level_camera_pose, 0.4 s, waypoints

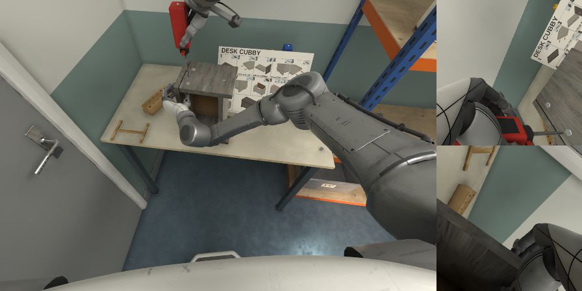R -144 529 605, 18 0 98, -98 0 18, 25, tips 15 28 134, 25 68 135, 7 71 135, -11 70 131. L -94 314 582, -54 84 4, -12 -3 -99, 35, tips 14 -24 134, 25 -76 136, 6 -76 135, -11 -75 131. Base. Head -5 56. Camera 1573, 0 83 56, 100 0 0
R464632401518500598402500518025t500500500i500500500m500500500r500500500 L477579396446584504488497401035t500500500i500500500m500500500r500500500 B500500500 E500500

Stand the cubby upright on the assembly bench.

R464632401518500598402500518014t501503500i500492500m500494500r500492500 L477578396446584504488497401020t516449475i497531488m499515494r500508498
